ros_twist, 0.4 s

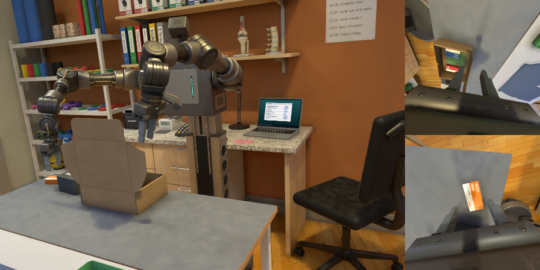R 561 -462 87, 3 -9 -100, -96 -29 0, 67. L 703 206 297, 0 -31 -95, 100 0 0, 36. Base. Camera 1538 858 546, -86 -46 -24, -45 89 -7

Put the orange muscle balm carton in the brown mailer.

right_twist: {linear: {x: 0.001, y: -0.006, z: -0.011}, angular: {x: 0.00, y: 0.00, z: 0.00}}
right_gripper: {position: 0.067}
left_twist: {linear: {x: 0.000, y: 0.000, z: 0.000}, angular: {x: 0.00, y: 0.00, z: 0.00}}
left_gripper: {position: 0.036}
cmd_vel: {linear: {x: 0.000, y: 0.000}, angular: {z: 0.000}}
